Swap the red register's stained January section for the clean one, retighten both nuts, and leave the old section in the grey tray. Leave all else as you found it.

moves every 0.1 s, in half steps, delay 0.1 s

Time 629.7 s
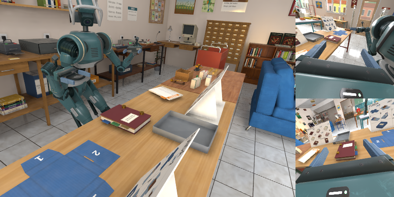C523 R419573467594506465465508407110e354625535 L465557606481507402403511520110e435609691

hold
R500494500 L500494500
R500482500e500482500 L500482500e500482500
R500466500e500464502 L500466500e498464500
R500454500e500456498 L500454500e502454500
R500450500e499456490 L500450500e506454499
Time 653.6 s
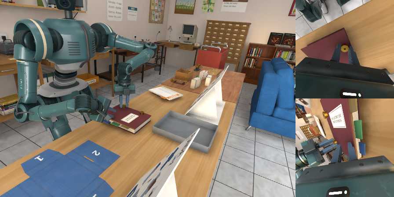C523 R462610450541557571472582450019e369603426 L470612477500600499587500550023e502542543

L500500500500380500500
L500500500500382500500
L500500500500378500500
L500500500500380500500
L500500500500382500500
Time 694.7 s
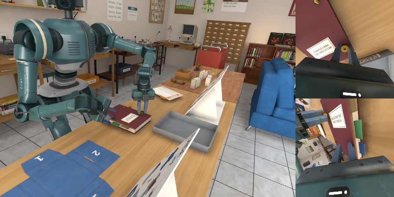C523 R462610450541557571472582450019e369603426 L496612462499600499594501534023e500545536

L500500500500396500500
L500500500500382500500
L500500500500380500500e496518502
L500500500500378500500
L500500500500380500500
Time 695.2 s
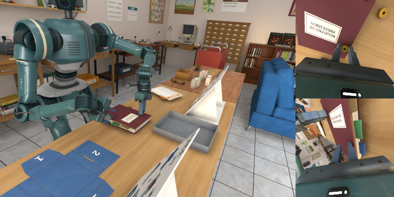C523 R462610450541557571472582450019e369603426 L496612462499600499525501597023e500547536

L500500500500380500500
L500502500500378500500
L500502500500380500500
L500502500500378500500
L500502500502378500500
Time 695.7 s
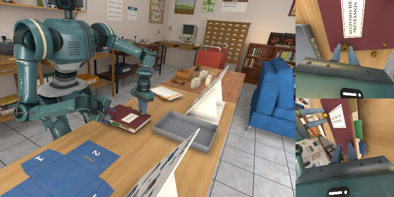C523 R462610450541557571472582450019e369603426 L496612462500600499423500564023e499551537

L500502500502380500500
L500502500500380500500
L500502500500380500500
L500502500500380500500
L500502500500380500500
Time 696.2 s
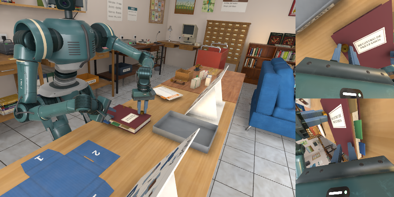C523 R462610450541557571472582450019e369603426 L496612462499600499409499459023e497555537

L500502500502378500500
L500502500502380500500
L500502500500382500500
L500502500500380500500
L500502500502380500500e485528496
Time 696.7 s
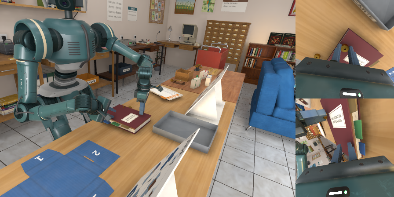C523 R462610450541557571472582450019e369603426 L496612462499600499497499400023e495560537

L498502500502378500500
L498502500502380500500
L498502500502400500510
L498502500502444500508
hold
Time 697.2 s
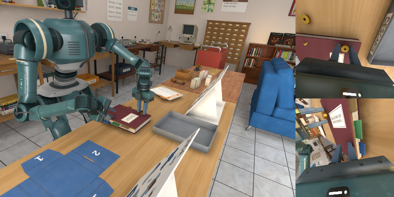C523 R462610450541557571472582450019e369603426 L496612462500600499583500444032e492567536

hold
L500500500500518500500
L502500500498564502500
L502500500498604502500
L502500500500620500500
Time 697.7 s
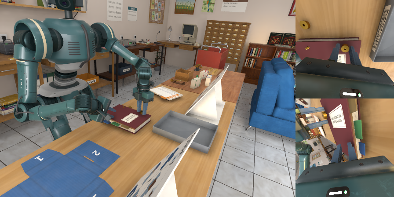C523 R462610450541557571472582450019e369603426 L496612462499600499564500423031e492566536

L500500500500622500500
L500500500500620500500
L500500500498620500500
L502500500500620502500
L502500500500618500500
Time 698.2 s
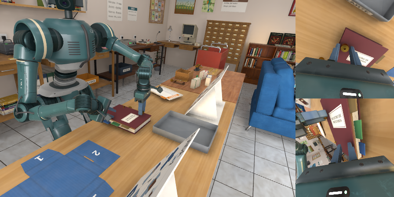C523 R462610450541557571472582450019e369603426 L496612462500600499459499409031e496560537

L500500498500620500500
L500500500500620502500
L502500500500622502500
L502500500498620500500
L502500500498620500500
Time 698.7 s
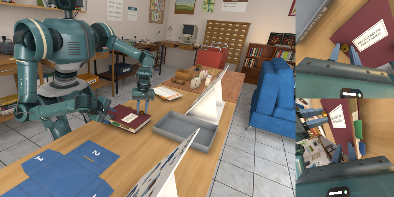C523 R462610450541557571472582450019e369603426 L496612462500600499400500498031e498554537

L500500500500620500500
L500500500500622500500
L500500498500620500500
L500502500502620502500
L502500498500622502500
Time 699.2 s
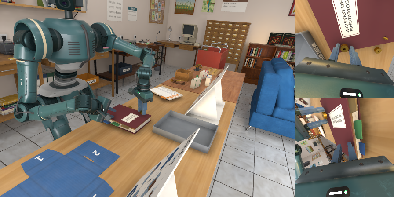C523 R462610450541557571472582450019e369603426 L496612462500600499455501589031e499550537

L502500500500620500500
L500500500500620500500
L500500500500620500500
L500500500500620500500
L500500500500620500500
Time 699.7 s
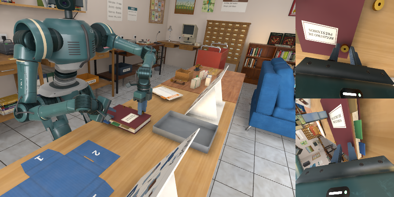C523 R462610450541557571472582450019e369603426 L496612462500600499561501579031e500546536

L502500498500600500487
L502500500500556500500
L500500500
hold
L500500500502480500500
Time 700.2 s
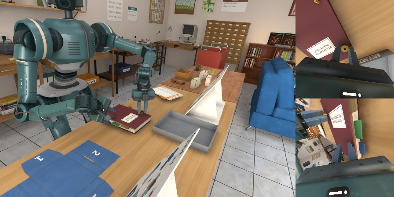C523 R462610450541557571472582450019e369603426 L496612462500600499594501533023e500544536

L500500500502436500493
L500500500500396500504
L500500500500380500500
L500500500500380500500
L500500500500382500500
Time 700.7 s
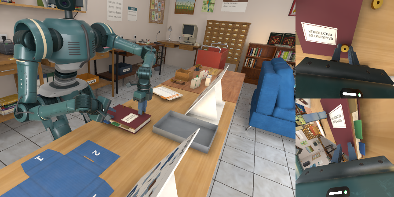C523 R462610450541557571472582450019e369603426 L496612462500600499545501589023e500546536

L500500500500382500500
L500500500500378500500
L500500500500380500500e496518502
L500500500500380500500
L500500500500380500500
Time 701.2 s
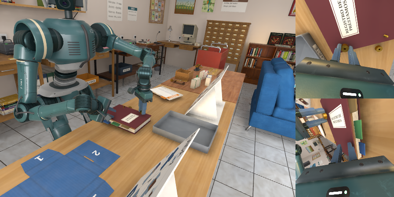C523 R462610450541557571472582450019e369603426 L496612462499600499439500580023e499550537

L500500500500380500500
L500500500500380500500
L500500498502380500500
L500500498502380500500
L500502500500380500500
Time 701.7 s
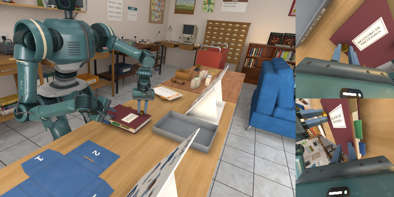C523 R462610450541557571472582450019e369603426 L496612462499600500402499480023e498554537

L500502500500380498500
L500502500502378498500
L500502500502380500500e488528498
L500502500500380500500
L500502500500378500500
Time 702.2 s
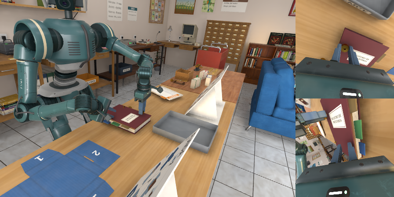C523 R462610450541557571472582450019e369603426 L496612462500600499476499403023e496559537

L500502500502382500500
L500502500502380500500
L500502500500380500500
L500502500500398500500
L500500500502446500500
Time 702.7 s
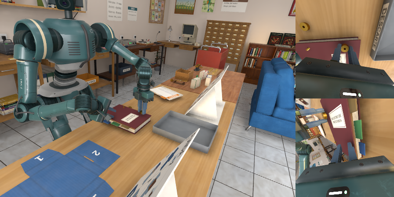C523 R462610450541557571472582450019e369603426 L496612462500600498576499435023e493566537

L500498500502484500500
hold
hold
hold
L500500500500500500510
L500500500500500500509
